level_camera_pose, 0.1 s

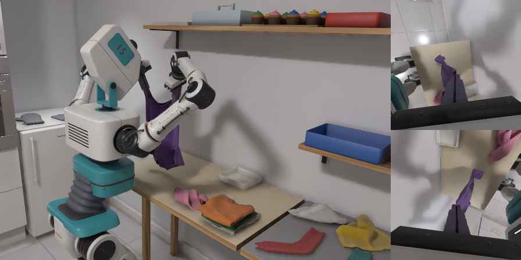R -83 308 1532, -11 82 56, -65 37 -66, 3. L -235 306 1682, 32 92 20, 65 -37 66, 3. Base. Camera 1514, 1 28 96, 100 -4 0
R479577633489582556435537434003 L441576671532592520565463566003 B500500500

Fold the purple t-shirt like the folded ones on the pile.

R477579629490583554434535433000 L438578667531593519566465567000
